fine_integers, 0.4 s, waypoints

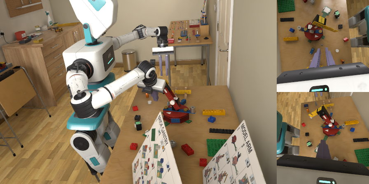R 415 -172 1022, 3 57 -82, 96 -24 -14, 0. L 430 160 1021, 2 -29 -96, -100 -5 0, 21. Base. Camera 589 -1322 1607, -20 88 -42, 98 17 -10
41499,-17175,102154,-21025,-15678,-5236,0,42979,15984,102140,21161,-20212,3120,2094,0,0,0

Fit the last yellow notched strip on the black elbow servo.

41499,-17158,102165,-21032,-15678,-5236,395,46201,21583,98827,14942,-24826,2148,2094,2,12,5
